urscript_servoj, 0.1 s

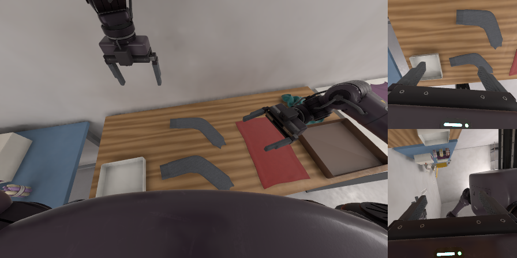R joints 32 78 -35 109 -75 70 21, 339 -203 362, -33 93 -17, -95 -32 7, 110. L joints 147 27 -131 98 -75 47 149, 482 172 447, 0 0 -100, 0 -100 0, 110. Torso joints 859. Base. Head 0 57. Camera 125 -2 716, 54 0 -84, 0 -100 0
servoj([0.5672, 1.3698, -0.6105, 1.8952, -1.3016, 1.2138, 0.3582]) # right
rq_move(0) # right
servoj([2.5695, 0.4644, -2.2897, 1.7090, -1.3083, 0.8235, 2.5987]) # left
rq_move(0) # left
set_torso([0.859])
set_base([0.000, 0.000, 0.0000])
set_head([0.0017, 1.0001])

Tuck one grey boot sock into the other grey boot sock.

servoj([0.7143, 1.2633, -0.8163, 1.8770, -1.2400, 1.0773, 0.3943]) # right
servoj([2.5709, 0.4653, -2.2894, 1.7100, -1.3091, 0.8244, 2.5985]) # left
set_base([0.000, 0.000, 0.0001])
